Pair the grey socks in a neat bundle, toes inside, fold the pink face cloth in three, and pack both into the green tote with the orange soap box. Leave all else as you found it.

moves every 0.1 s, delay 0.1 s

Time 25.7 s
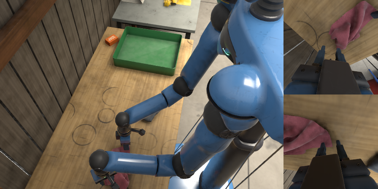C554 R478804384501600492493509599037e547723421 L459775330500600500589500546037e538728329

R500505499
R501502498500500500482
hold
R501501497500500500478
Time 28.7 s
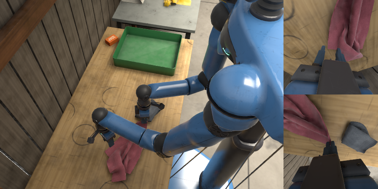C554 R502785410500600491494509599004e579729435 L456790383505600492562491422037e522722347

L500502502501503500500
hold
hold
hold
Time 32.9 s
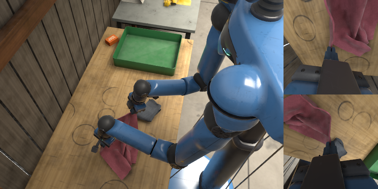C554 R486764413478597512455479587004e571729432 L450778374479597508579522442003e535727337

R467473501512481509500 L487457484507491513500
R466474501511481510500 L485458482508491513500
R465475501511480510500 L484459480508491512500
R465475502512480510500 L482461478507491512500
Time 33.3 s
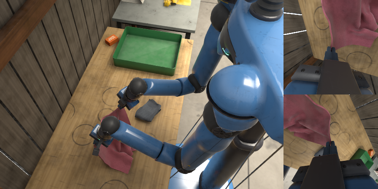C554 R471752413460590519436458565004e564728429 L445760368459590514580543458003e541728333

R465476502512481510500 L480464477507491513500
R464477502511481510500 L479466475507490513500
R465478501511482510500 L480468475507491512500
R472481501509485509500 L483474480505493510500
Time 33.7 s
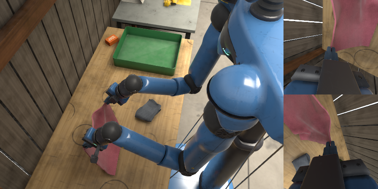C554 R453740414439577518429437531004e557727427 L435741356439578516574563476003e542729331

R480486501506489506500 L488481485504494508500
R490493501503494503500 L494490492
R498498500
hold
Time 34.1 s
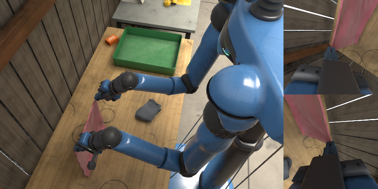C554 R445735414431571515431430516004e555726427 L431735350431571516569570484003e542729331

hold
hold
hold
L500499500
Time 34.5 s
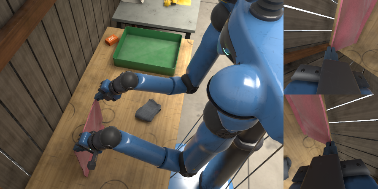C554 R445735414431571515431429516004e555726427 L431735350431571516569570484003e542729331

hold
R503501499 L503500499
R512504497500500498500 L513504497499500498500
R523509495499500495500 L524510495499500495500
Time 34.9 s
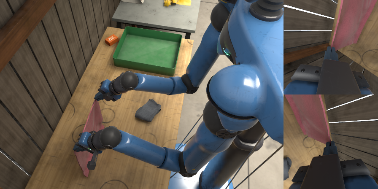C554 R446735414431571515431430516004e555726427 L431735350431571516569570484003e542729331

R534517492498500491500 L534518492498500492500
R540526490498500489500 L540526490498500490500
R539532491497500489500 L539532491498500489500
R536536492497500489500 L536536491497500488500
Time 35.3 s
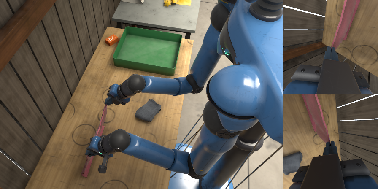C554 R459743410440579514423439517004e563728429 L445743347440579514577562482003e553729329

R534539492497500489500 L533538492497499488500
R532540492497500489500 L532540492497499489500
R533539492498500489500 L533539492497500489500
R534538492498500488500 L535537492498500489500
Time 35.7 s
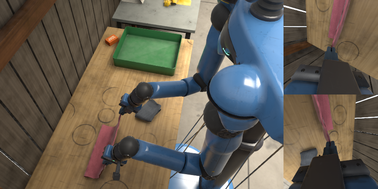C554 R475760407454588510414453520004e572729432 L460760344454588510586547481003e564729328

R536536492497500488500 L536536491498500488500
R538534491497500489500 L537535491497500489500
R539533491497500489500 L539533491497500489500
R540531491497500489500 L541531491497500488500
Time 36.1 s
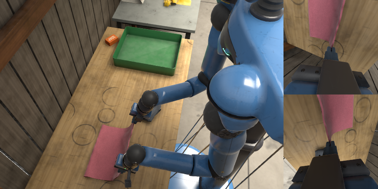C554 R491776403470595507407469521004e579729435 L476776340470595507593531479003e573727327

R540529490497500489500 L541529491497500488500
R541529490497500488500 L541529490497500489500
R542529490497500488500 L541529489497500489500
R539527491497500490500 L539527490498500489500
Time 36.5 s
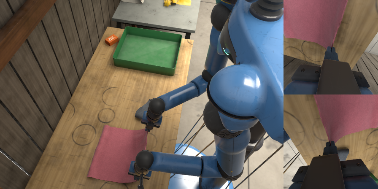C554 R509790399487599503403486522004e585729439 L494790336486599503597514478003e582725326

R531521493498500492500 L531521493498500492500
R521514495499500494500 L521514496498500494500
R510507498499500497500 L510507498
hold
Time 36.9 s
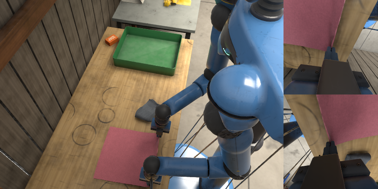C554 R523799396499600501403499523004e587728442 L508799333499600500598501478003e586723326

L500500500
L500499500
R498498500 L498498500
R493493501 L493494501
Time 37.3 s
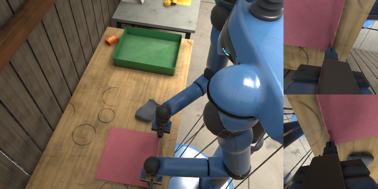C554 R523800396500600500403500522004e588728442 L509800333500600500598500478003e586723326

R486488502 L487488502
R478482504500499499500 L479482503
R472479505 L472479503
R468481505 L469481504
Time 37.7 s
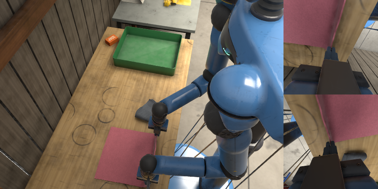C554 R518795397500600500402500522004e585729439 L503795333500600500598500478003e582724326

R467488506 L468488505500499499500
R467498507 L468499506
R467508507500499501500 L468509506
R469517506 L470517505
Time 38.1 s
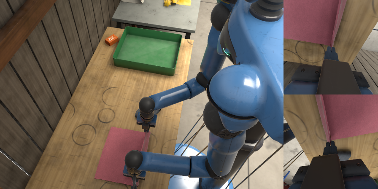C554 R501790400501600500402501521004e572729432 L487791336501600500598499479003e565729328

R472522506 L473521505
R474523506 L475522506500499501500
R477520505 L477520505
R484514504 L484514503
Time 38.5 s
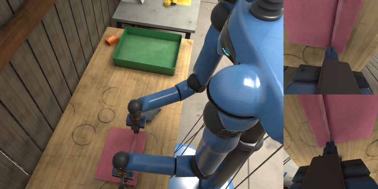C554 R489800402500600500402500521004e562728429 L475800338500600500598499480003e552729329

R491508502500499500510 L491508502500500500514
R496503501 L496503501500500500511
R498501501500500501524 L498500501500500501525
R497500501 L497500501
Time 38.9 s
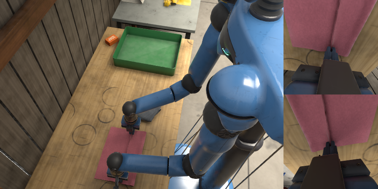C554 R485803403501600500402501520011e559727428 L471803339501600500598499480011e549729329

R495499501 L495500501
R493499501 L494499501
R492500501500500499510 L492499501500500499517
R489499502 L488499502
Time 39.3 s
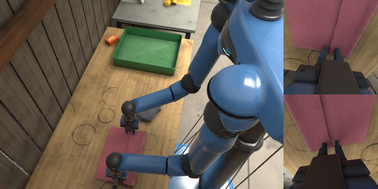C554 R483803404500600500402500520028e557727428 L470803339500600500598500480028e548729330

R485494503500500499500 L485495503500500499500
R485483504500500498500 L485483504500500498500
R483476504499500497500 L483476504499500497500
R477482505499500496500 L477482505499500496500
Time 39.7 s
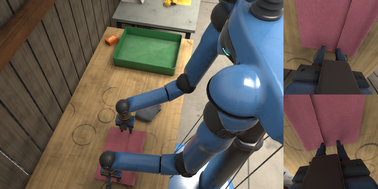C554 R477800405502600499402502520038e551725427 L464800340502600500598498480038e541728331

R471492507500500496500 L471492506499500496500
R467500507500500497500 L466499507499500497500
R467503506499500497500 L467503507500500497500
R474502505 L474503505500500497500
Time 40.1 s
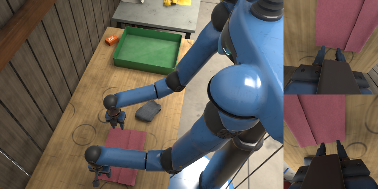C554 R465795407507600499402508520038e537719425 L451795343507600498598492480038e525725333

R484501504500500499500 L483501503
R494500502
L500499501
R501499500
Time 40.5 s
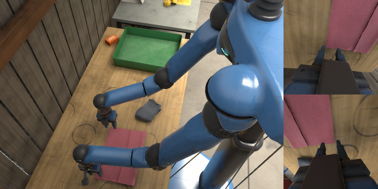C554 R456796409510599498403511520038e525713424 L443796344511599498597489480038e515720334

hold
hold
hold
hold
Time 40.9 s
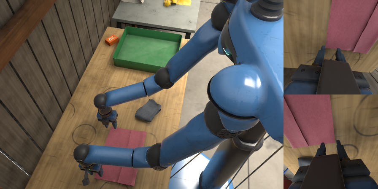C554 R457796409510599498402510520038e525713424 L443796344510599498597490480038e515720335

hold
R500500499
hold
hold
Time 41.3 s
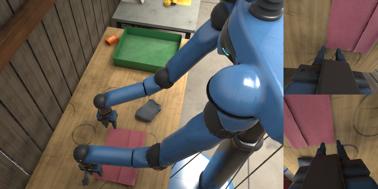C554 R456796409510599498402510520038e525712424 L443796344510599498597490480038e515720335

hold
R498506501500501500500 L497506501
R496513501 L494512503
R496518500 L495518503500501500500
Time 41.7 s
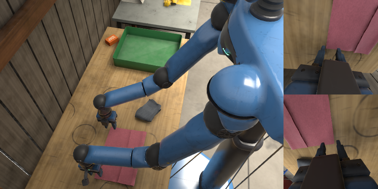C554 R456799409510599498403510521038e522710424 L442799345510599498597490480038e512719335

R497521500500501500500 L496521502
R499516500500501501500 L498517501500501500500
R500509500499500502491 L499509500500500500491
R502504500 L502504500
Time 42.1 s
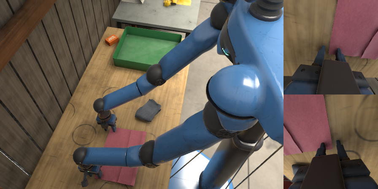C554 R455806409509600497403509521038e516705423 L441806346511599498597489479037e508717336

R503501500500500500481 L503501499500500500482
R503501499 L504501499
R502501499501500499490 L502501499500500500490
R504502499501500498490 L503502499
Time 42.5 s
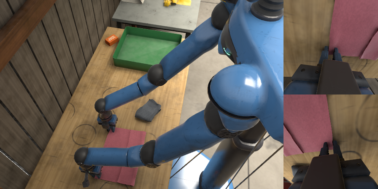C554 R456806409509600497403509521014e517706423 L442806345510599498597489479014e508717336

R506502499500500499493 L505502499500500500494
R507502499500500500495 L507502499500500500495
R508503500 L508503499
R508504500500500499500 L507503498
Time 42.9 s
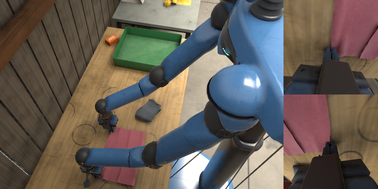C554 R457806408509600498403509521006e520708423 L443806345510600498597490479007e511719335

R507504499 L506504498
R505504499500500499490 L504504499
hold
hold
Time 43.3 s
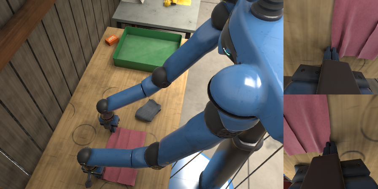C554 R458806408510599497403510521005e522710423 L445806345510600498597490479007e513719335

hold
hold
hold
hold
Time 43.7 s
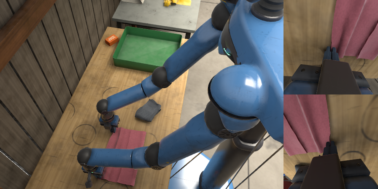C554 R459806407510599497403510521003e522710423 L445806345510600498597490479007e513719335

hold
R506498502 L507498498
R512492500501500501500 L512491497500500500500
R518483498 L518482496500500501500
R522474496501500502500 L522474494500500502500
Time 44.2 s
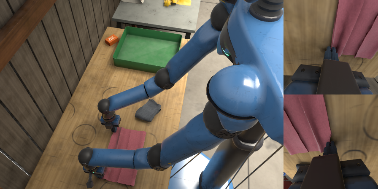C554 R461805407509600498403510521003e528714424 L447804344510599498597490479004e517722334

R525471495 L524471493500500502500
R527472495500501501500 L525472493500500502500
R528476495500501502500 L527477493500500502500
R529482494501500502500 L528483492
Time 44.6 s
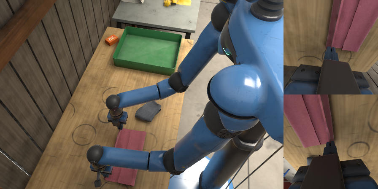C554 R471793406506600498403507522003e544723426 L457792342506600499597493479004e532727332

R532495494 L530494492500500501500
R533507493501500501500 L532507492501500502500
R532516494 L532516492501500502500
R530521494500500502500 L529520493500500502500
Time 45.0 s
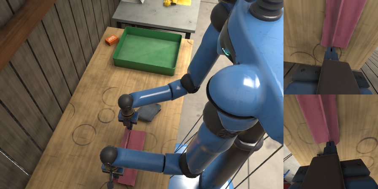C554 R485790403504600499402504522003e559727428 L470790339504600499598496479004e548729330

R527522494500500502500 L526522494500500502500
R524521495501500502500 L524521494
R518516497 L518516495500500501500
R512510498500500501515 L511510497500500501510
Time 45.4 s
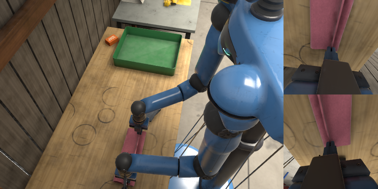C554 R498800400500600500402500521003e571729431 L484800336501600500598499479004e562729328

R507504499500500500511 L506504498
R504501500500500500525 L503501499500500500524
R503500499 L503500499
R504500499 L504500499
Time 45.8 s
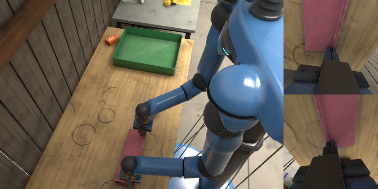C554 R501802400500600500402500521016e573729432 L486802335500600500598500479021e564729328

R505500499 L506500499
R507500498500500500539 L507499499500500500525
R509499497 L508499498
R511498498 L511499497
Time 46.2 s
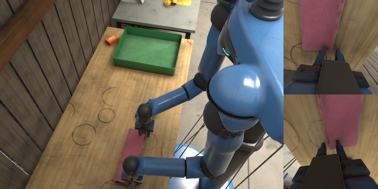C554 R503802399500600500402500521041e574729433 L488802335500600500598500479042e566728328

R513494497 L513494497
R513488497500502500500 L513487497500499500500
R508482498499509499500 L508482498500491500500
R500480500498519499500 L501480500501481499500
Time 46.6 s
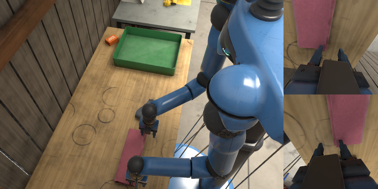C554 R508799398500600500403500523053e578729435 L493799333500600500598500479053e572727328

R491486503497534498500 L491486502502467497500
R483493505496546497500 L481493504502454495500
R478497505496551497500 L478497505503449495500
R476499505496552497500 L477499505503448495500
